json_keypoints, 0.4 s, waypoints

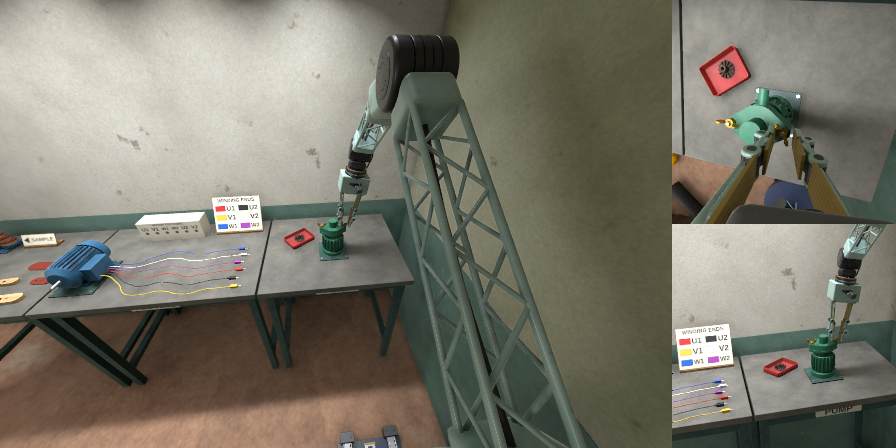R 936 61 188, -1 16 -99, 0 -99 -16, 32. Camera 67 200 803, 81 -9 -58, -11 -99 0
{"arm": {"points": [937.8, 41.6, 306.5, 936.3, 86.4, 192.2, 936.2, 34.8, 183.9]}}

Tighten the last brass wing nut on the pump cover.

{"arm": {"points": [939.9, 65.4, 306.4, 940.0, 87.1, 186.5, 940.0, 44.6, 186.3]}}
